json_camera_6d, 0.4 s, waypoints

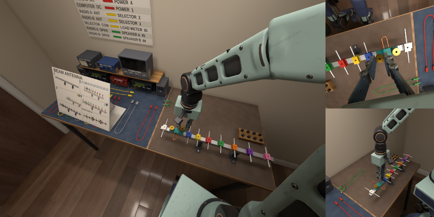R 99 91 594, 0 62 79, -95 -24 19, 23. Head 33 52. Camera 675, 0 -62 -78
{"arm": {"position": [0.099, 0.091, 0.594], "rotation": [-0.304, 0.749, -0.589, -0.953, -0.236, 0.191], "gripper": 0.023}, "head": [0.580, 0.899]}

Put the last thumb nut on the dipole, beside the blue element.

{"arm": {"position": [0.099, 0.099, 0.602], "rotation": [-0.304, 0.749, -0.588, -0.953, -0.236, 0.191], "gripper": 0.014}, "head": [0.577, 0.899]}
